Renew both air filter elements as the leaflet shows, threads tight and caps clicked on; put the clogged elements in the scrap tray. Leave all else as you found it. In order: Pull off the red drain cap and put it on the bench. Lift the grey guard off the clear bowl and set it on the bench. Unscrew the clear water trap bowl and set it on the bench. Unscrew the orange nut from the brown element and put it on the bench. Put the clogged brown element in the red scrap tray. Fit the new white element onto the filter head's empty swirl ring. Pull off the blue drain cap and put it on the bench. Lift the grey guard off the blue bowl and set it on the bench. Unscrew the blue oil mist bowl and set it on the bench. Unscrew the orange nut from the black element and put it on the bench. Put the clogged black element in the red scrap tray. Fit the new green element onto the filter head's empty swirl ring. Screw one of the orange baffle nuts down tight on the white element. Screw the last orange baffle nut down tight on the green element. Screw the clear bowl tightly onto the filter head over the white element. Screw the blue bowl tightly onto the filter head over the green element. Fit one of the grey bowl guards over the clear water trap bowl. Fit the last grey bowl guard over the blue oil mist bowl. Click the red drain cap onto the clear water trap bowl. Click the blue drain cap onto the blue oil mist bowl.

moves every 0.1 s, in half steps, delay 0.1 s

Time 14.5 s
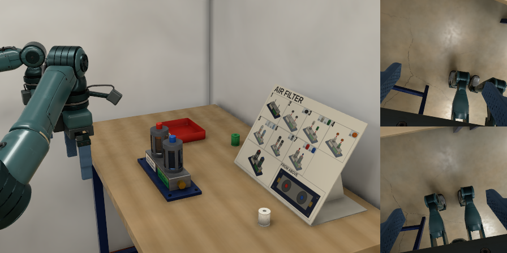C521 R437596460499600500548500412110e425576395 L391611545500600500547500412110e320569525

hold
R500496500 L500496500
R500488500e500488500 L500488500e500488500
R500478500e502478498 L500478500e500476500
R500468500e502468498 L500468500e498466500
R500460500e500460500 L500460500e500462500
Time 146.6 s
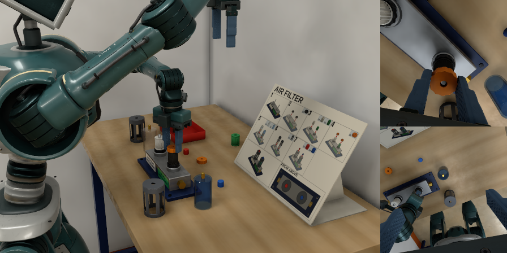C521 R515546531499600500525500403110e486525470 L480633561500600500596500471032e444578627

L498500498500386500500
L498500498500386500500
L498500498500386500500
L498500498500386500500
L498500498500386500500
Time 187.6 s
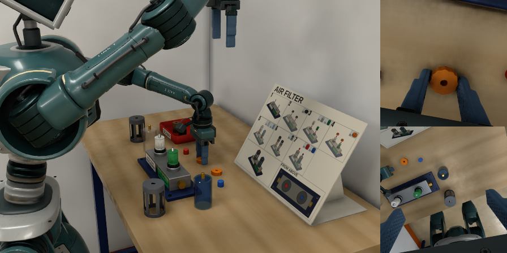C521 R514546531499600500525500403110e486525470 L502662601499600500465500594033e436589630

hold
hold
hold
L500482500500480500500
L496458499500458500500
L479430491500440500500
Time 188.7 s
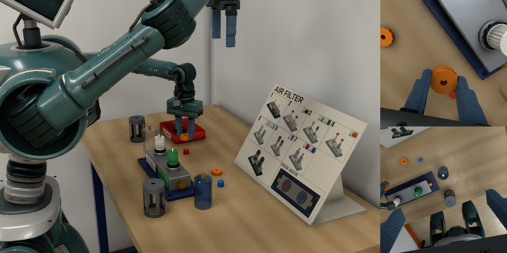C521 R514546531499600500525500403110e486525470 L481632593501600500403501523032e423579639

L413454468498418502500
L432476475498420502500
L457500484498434502500
L481512493500452502500
L495510497500472502500
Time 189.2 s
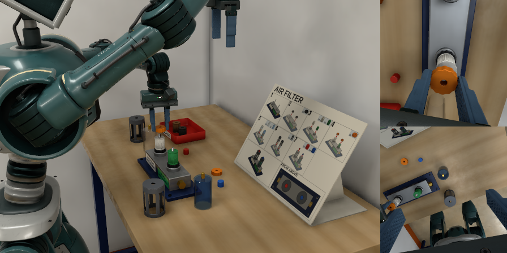C521 R514546531499600500525500403110e486525470 L468628589500600500406500466032e415577641

hold
L500502500
hold
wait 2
L500502500
L500506500
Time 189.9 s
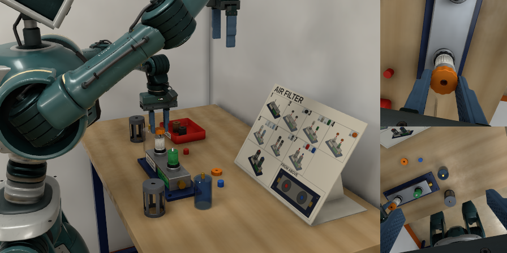C521 R514546531499600500525500403110e486525470 L468629589499600500407499463032e415577641

L500508500
L500510500
L500510498
L500510498500500498500
L500510500
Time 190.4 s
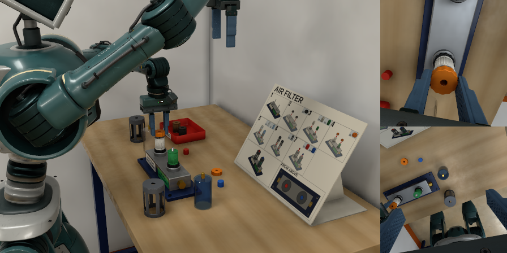C521 R514546531499600500525500403110e486525470 L468632588500600500407500463032e415578641

L500510500
L500512500
L500500500
hold
hold
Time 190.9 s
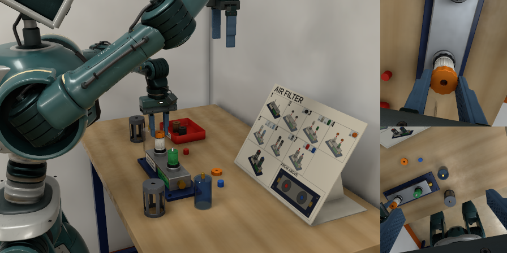C521 R515546531499600500525500403110e486525470 L468632588500600500407500463032e415578641

hold
hold
hold
L500500500500526500500
L500500500500556500500
L500500500500584500500
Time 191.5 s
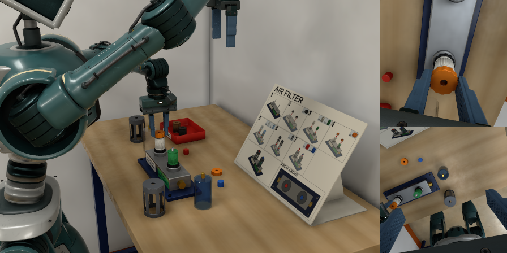C521 R514546531499600500525500403110e486525470 L468632588500600500403500476032e415578641

L500500500500604500500
L500500500500612500500
L500500500500612500500
L500500500500614500500e502492500
L500500500500614500500
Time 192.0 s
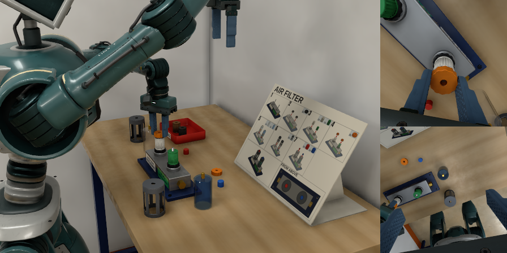C521 R514546531499600500525500403110e486525470 L468632588500600500435500576032e415578641

L500500500500612500500
L500500500500612500500
L500500500500614500500
L500500500500614500500
L500500500500614500500e500490502
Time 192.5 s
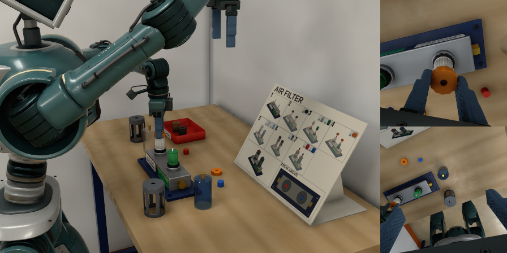C521 R514546530499600500525500403110e486525469 L468632588500600500526500597032e415577641

L500500500500614500500
L500500500500614500500
L500500502500614500500
L500500502500612500500
L500500502500612500500
